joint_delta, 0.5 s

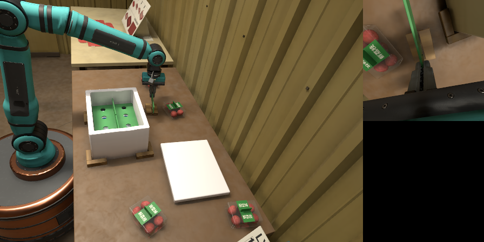R joints -4 2 108 0 69 -82, 662 42 93, 0 0 -100, -100 7 0, 3. Base. Camera 466 -950 810, 28 71 -65, 96 -23 15

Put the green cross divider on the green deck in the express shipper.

R500484431500586653497
